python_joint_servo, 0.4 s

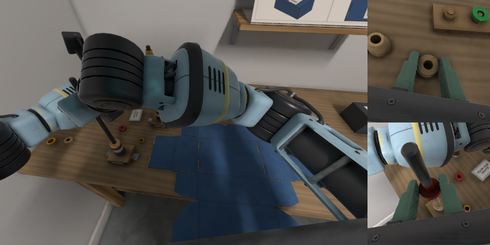R joints 110 -1 -67 105 47 -80 -134, 473 183 1029, 48 59 -64, 78 -63 1, 29. L joints 107 23 -91 56 69 -30 -161, 794 151 818, 70 -31 -64, -41 -91 0, 29. Torso joints 359. Base. Head -6 49. Camera 209 -8 1257, 66 -7 -75, -10 -99 0
right.servo_j([1.913, -0.009, -1.178, 1.828, 0.826, -1.399, -2.345])
right.gripper.move(0.029)
left.servo_j([1.873, 0.406, -1.584, 0.975, 1.197, -0.517, -2.814])
left.gripper.move(0.029)
torso.move(0.359)
base.move(0.000, 0.000, 0.000)
head.move(-0.101, 0.851)

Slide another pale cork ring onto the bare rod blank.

right.servo_j([1.751, 0.037, -1.313, 1.859, 0.651, -1.287, -2.320])
right.gripper.move(0.025)
left.servo_j([1.873, 0.406, -1.583, 0.976, 1.196, -0.517, -2.813])
left.gripper.move(0.025)
head.move(-0.101, 0.849)
